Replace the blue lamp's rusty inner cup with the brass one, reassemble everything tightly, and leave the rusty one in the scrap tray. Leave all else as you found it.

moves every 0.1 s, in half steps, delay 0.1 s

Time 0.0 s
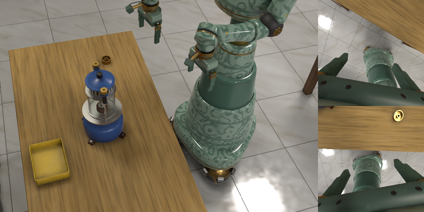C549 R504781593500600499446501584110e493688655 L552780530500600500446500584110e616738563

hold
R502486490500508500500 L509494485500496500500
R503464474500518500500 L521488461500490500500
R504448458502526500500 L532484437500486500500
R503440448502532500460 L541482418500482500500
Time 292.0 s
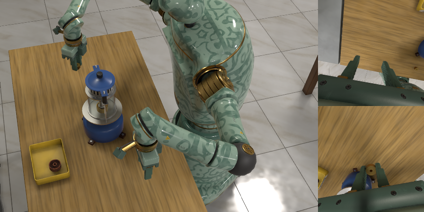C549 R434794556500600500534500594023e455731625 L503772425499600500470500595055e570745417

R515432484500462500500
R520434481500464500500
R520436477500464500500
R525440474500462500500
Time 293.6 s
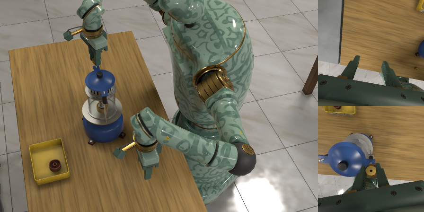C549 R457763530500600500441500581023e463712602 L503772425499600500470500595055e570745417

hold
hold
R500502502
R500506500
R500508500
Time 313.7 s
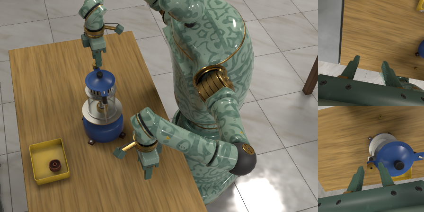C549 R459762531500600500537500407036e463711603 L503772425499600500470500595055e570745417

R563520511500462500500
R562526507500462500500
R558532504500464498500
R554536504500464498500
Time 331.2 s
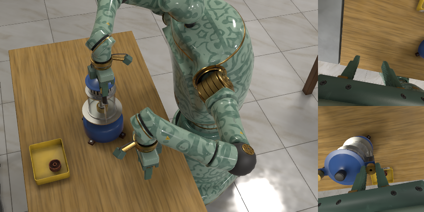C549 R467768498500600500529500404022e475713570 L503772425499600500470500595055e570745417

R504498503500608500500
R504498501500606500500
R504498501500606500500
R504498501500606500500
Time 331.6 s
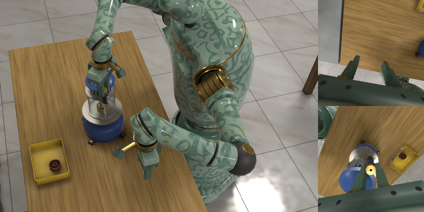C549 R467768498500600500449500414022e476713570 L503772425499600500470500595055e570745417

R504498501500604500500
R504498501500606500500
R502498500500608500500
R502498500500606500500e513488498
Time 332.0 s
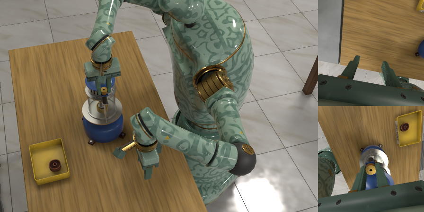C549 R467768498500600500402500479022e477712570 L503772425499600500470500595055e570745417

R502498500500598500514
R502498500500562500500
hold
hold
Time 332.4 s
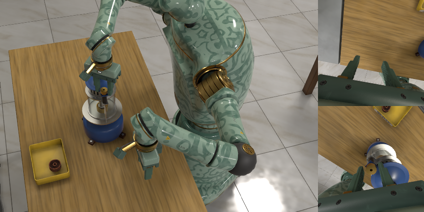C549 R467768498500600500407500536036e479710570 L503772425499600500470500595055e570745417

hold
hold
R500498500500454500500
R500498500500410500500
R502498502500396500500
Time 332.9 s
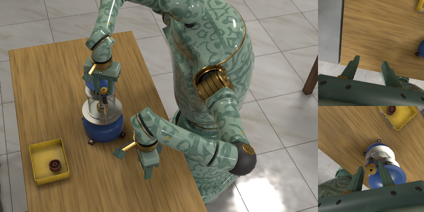C549 R467768498500600500401500512036e479710570 L503772425499600500470500595055e570745417

R502500502500394500500
R500500500500394500500
R500498500500394500500
R502498500500394500500
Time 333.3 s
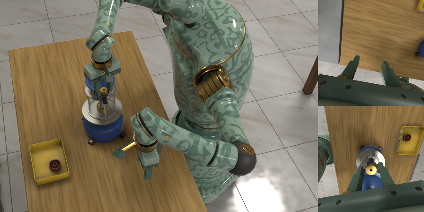C549 R467768498500600500424500436036e477712570 L503772425499600500470500595055e570745417

R502500502498394500500
R502500502498394500500
R500500500500394500500
R500498500500394500500
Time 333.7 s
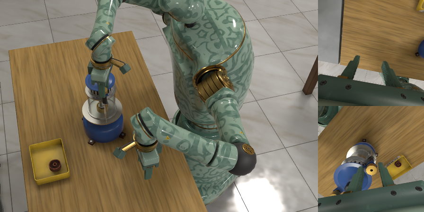C549 R467768498500600500495500400036e476713570 L503772425499600500470500595055e570745417

R502498500500394500500
R502498500500394500500
R502500500500394500500
R502500500500396500500
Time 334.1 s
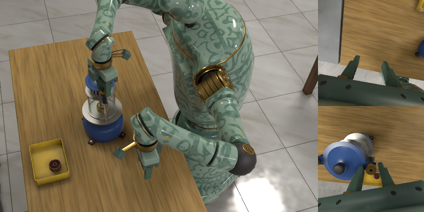C549 R467767498500600500569500428036e475714570 L503772425499600500470500595055e570745417

R500498502498394500500
R500498502498394500500
R502500500500392500500
R502500500500394500500
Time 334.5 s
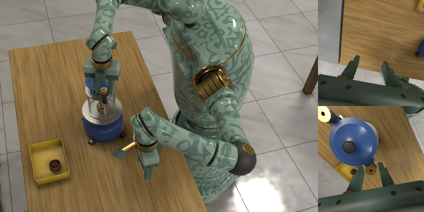C549 R467768498500600500600500501036e474714570 L503772425499600500470500595055e570745417

R500498500500394500500
R500498502500394500500
R502498500500394500500
R502498500500394500500
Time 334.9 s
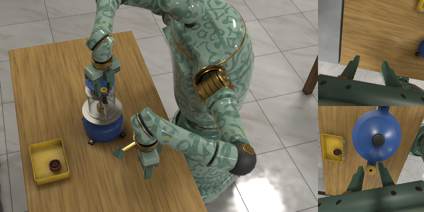C549 R467768498500600500568500574036e474715570 L503772425499600500470500595055e570745417

R502498500500392500500
R502500502500394498500
R500500502500394498500
R500498500500394500500
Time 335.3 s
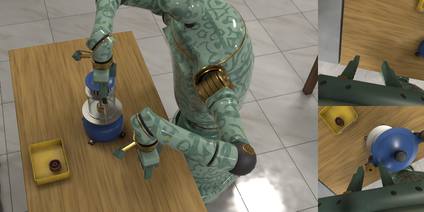C549 R467768498500600500492500600036e474715570 L503772425499600500470500595055e570745417

R500498500500402500500
R502500500500440500500
hold
R500498502500498500500
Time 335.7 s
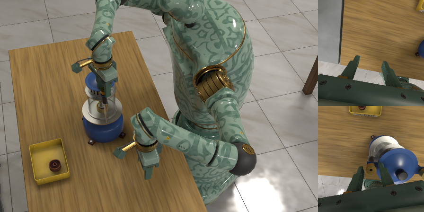C549 R467768498500600500439500579036e474716570 L503772425499600500470500595055e570745417

R500498502500500500464
hold
hold
hold
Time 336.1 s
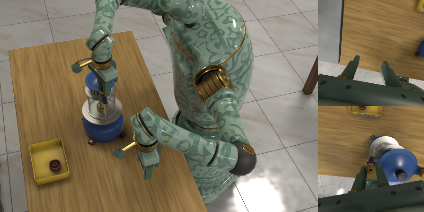C549 R467767498500600500439500579023e474716570 L503772425499600500470500595055e570745417

R502500500500508500500
R502500500500546500500
R502500500500586500500
R500500500500602502500
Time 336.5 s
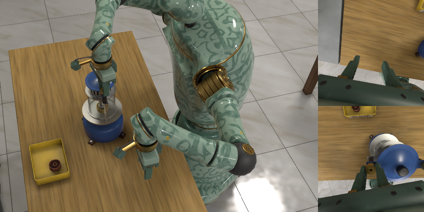C549 R467767498500600500460500592023e474716570 L503772425499600500470500595055e570745417

R500500502500606502500
R500500502500608500500
R500500502500606500500
R502500502500606500500
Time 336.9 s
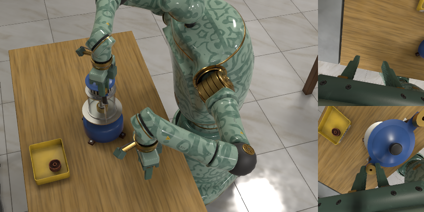C549 R467767498500600500540500592023e474715570 L503772425499600500470500595055e570745417

R502500502502604500500
R502500502502606500500
R502500502500608500500
R502500502500608500500
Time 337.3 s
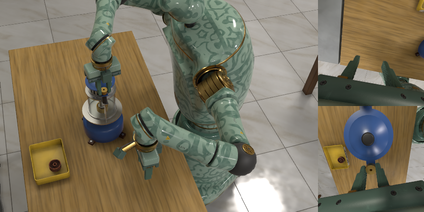C549 R467767498500600500594500535023e474715570 L503772425499600500470500595055e570745417

R502500502502606500500
R502500502502606500500
R502500502500608500500e506492499
R504500503500606500500
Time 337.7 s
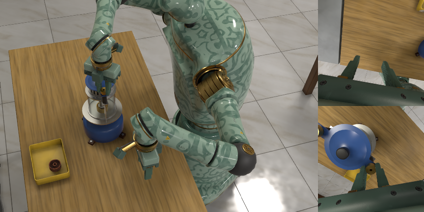C549 R467768498500600500589500455023e474715570 L503772425499600500470500595055e570745417

R504500503500606500500
R504500503500606498500
R504500503500606498500
R504500503500608500500
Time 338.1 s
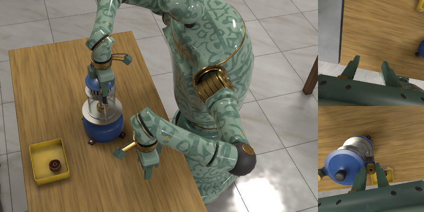C549 R467768498500600500528500404023e475713570 L503772425499600500470500595055e570745417

R504500503500606500500
R504500501500606498500
R504500501500606498500
R504500501500606500500
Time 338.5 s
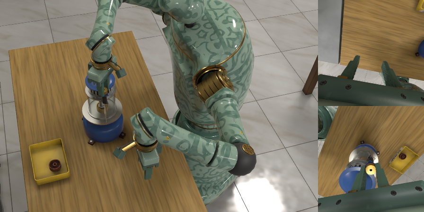C549 R467768498500600500449500414022e476713570 L503772425499600500470500595055e570745417

R504500501500608500500
R502498500500608500500
R502498500500606500500
R502498500500606500500
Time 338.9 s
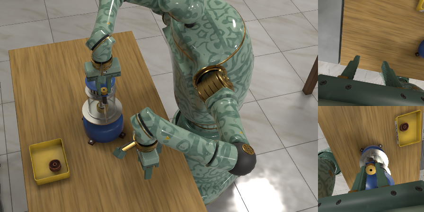C549 R467768498500600500402500479022e477712570 L503772425499600500470500595055e570745417

R502498500500600500513
R502498500500560500500
R500498502500522500500
R500500502
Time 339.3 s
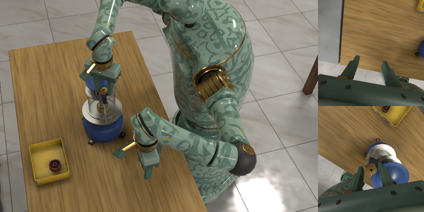C549 R467768498500600500407500536035e478711570 L503772425499600500470500595055e570745417

hold
hold
hold
R502498500500454500500
R502498500500410500500
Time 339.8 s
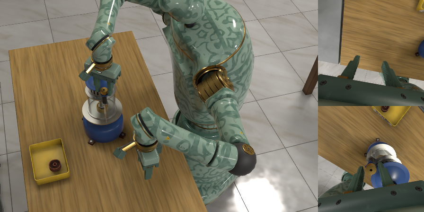C549 R467768498500600500407500536035e478711570 L503772425499600500470500595055e570745417

R500500502500396500500
R502500502500396500500
R502498500500394500500
R502498500500394500500
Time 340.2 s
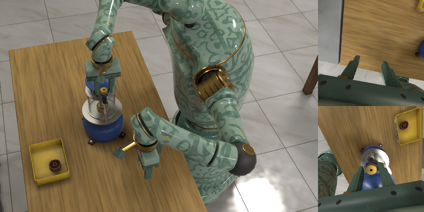C549 R467768498500600500407500464035e477712570 L503772425499600500470500595055e570745417

R500500500500394500500
R500500500500396500500
R502498500500396500500
R502498500500396500500
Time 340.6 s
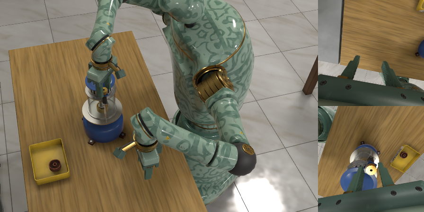C549 R467768498500600500463500407035e476713570 L503772425499600500470500595055e570745417

R500500500500396500500
R500500502500396500500
R502498502500394500500
R502498500500394500500
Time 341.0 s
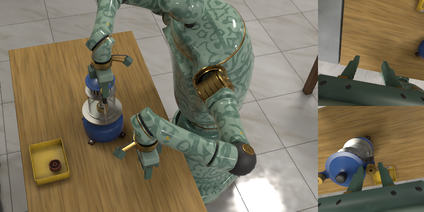C549 R467768498500600500550500413035e475714570 L503772425499600500470500595055e570745417

R502500500500394500500
R500500500500394500500
R500498500500394498500
R502498500500402498500
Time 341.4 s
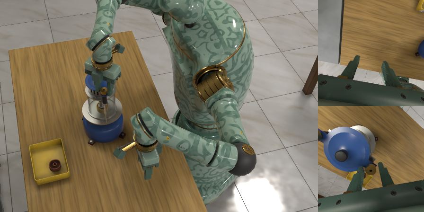C549 R467768498499600500595501468035e475715570 L503772425499600500470500595055e570745417

R502500502498440500500
hold
R500498502500498500500
R500498500500500500465
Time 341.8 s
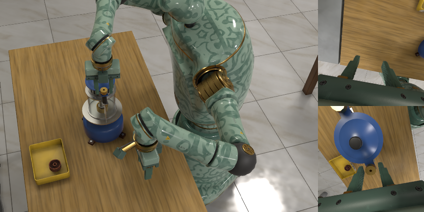C549 R467768498500600500599500514035e474715571 L503772425499600500470500595055e570745417

hold
hold
hold
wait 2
R502498500500512500500
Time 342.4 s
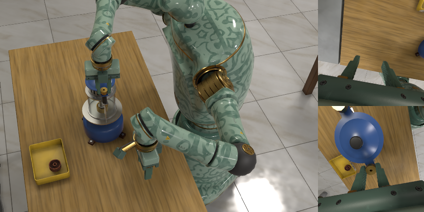C549 R467768498500600500599500514024e474715570 L503772425499600500470500595055e570745417

R502498500500524500500
R502498500500534500500
R502498500500538500500
R502498500500530500500
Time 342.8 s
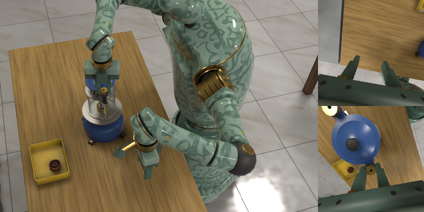C549 R467768498500600500600500499024e474715570 L503772425499600500470500595055e570745417

R502498500500496500500
hold
hold
hold
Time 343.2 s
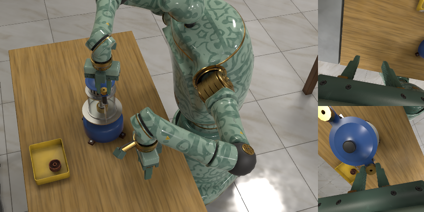C549 R467768498500600500600500493024e474715570 L503772425499600500470500595055e570745417

hold
R502498500500508500500
R502498500500518500512
R502498500500516500500
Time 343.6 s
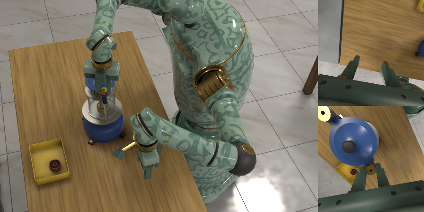C549 R467768498500600500599500490027e474715570 L503772425499600500470500595055e570745417

hold
hold
hold
hold
R500476502
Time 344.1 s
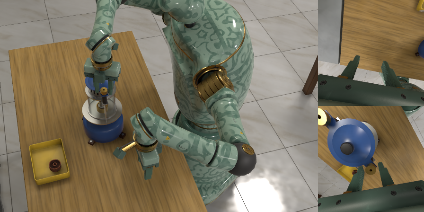C549 R467768498500600500599500484036e474715570 L503772425499600500470500595055e570745417

R499454506500496500500
R498446522500484500500
R492450541500474500500
R485468560500468500500
